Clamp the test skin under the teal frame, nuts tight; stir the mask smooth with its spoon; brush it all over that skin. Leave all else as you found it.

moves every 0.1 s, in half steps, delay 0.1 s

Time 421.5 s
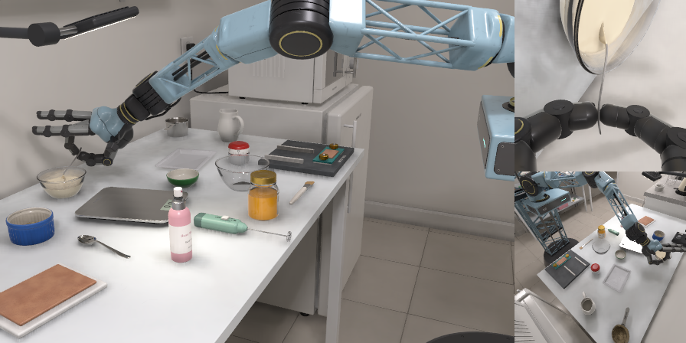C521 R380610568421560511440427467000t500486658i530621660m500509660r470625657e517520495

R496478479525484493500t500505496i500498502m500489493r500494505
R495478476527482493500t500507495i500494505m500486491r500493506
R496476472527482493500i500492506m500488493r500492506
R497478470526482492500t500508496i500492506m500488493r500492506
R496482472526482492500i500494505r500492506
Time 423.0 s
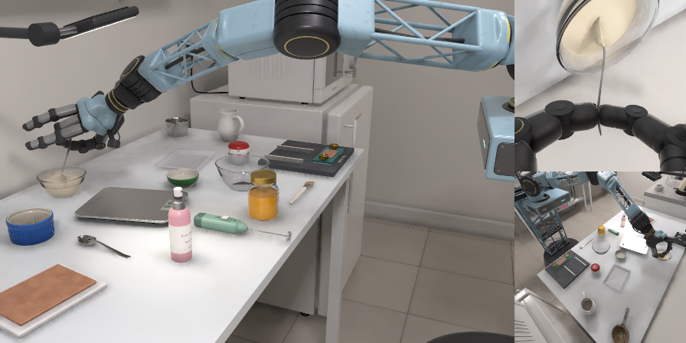C521 R378601559424563514447451431000t500487657i530603673m500507659r470597675e518519483

R532500484
R536498509
R522500538e497498512
R493500552e491514539
R468500539e489526551
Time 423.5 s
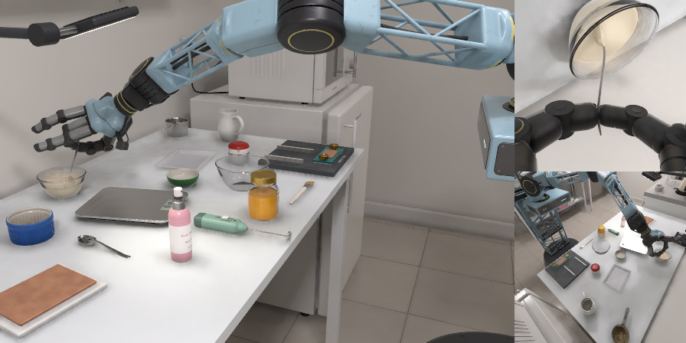C521 R384602559424563514447451431000t500487657i530603673m500507659r470594676e519516480

R453502510e490532541
R454500480e493526519
R477496456e500508484
R505498447
R533498464
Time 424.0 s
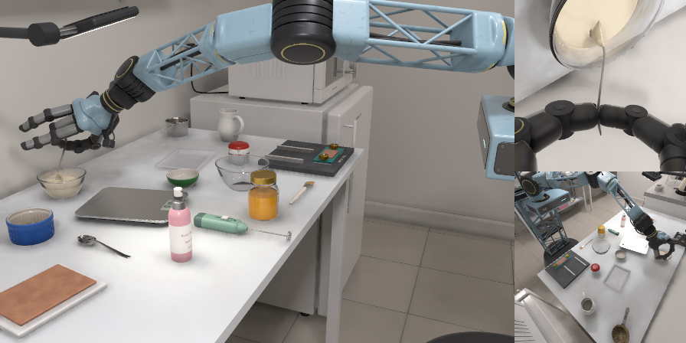C521 R375602560424563514446451431000t500487657i530603673m500507659r470594676e517522486

R548498489
R545500522
R526500543
R495502553
R467500541
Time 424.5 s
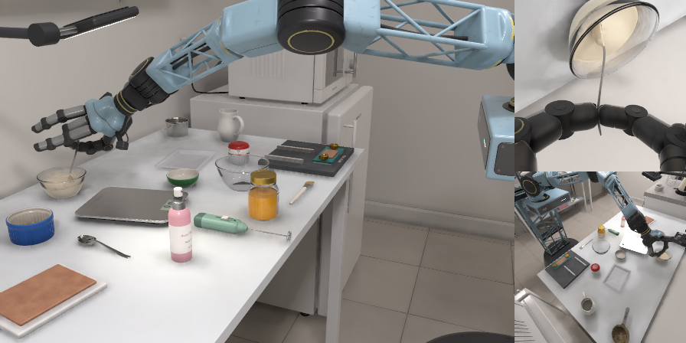C521 R384602559424563514447450431000t500487657i530603673m500507659r470594676e519516480

R453500510e490536538
R455500478
R478498455
R504498449
R533496464
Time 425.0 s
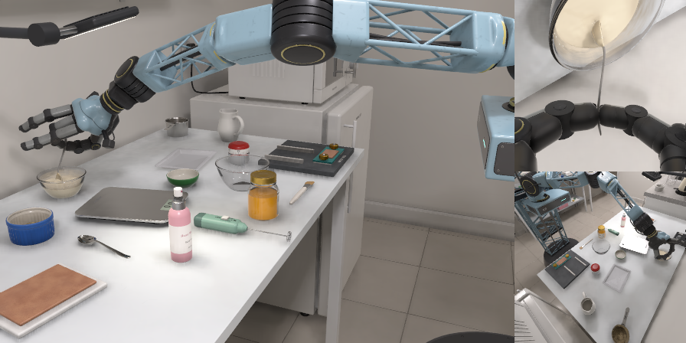C521 R375602559424563514446451431000t500487657i530603673m500507659r470594676e517522486

R549500487
R545500522
R527500546
R495500553
R468500539e490526550
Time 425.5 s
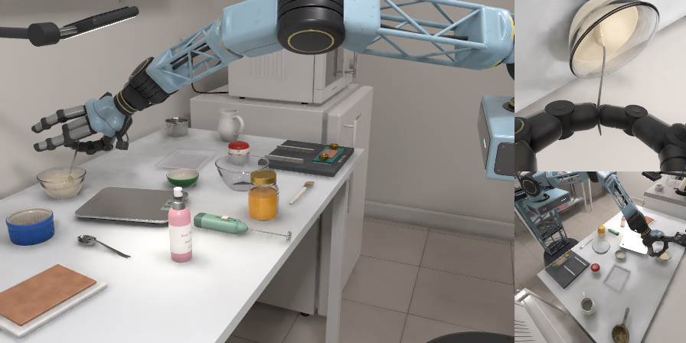C521 R383602558424563514447451431000t500487657i530603673m500507659r470594676e519516480

R451500509e489536540
R454502480e494528518
R477498456e500508484
R505498447e507488456
R534496462e509472449
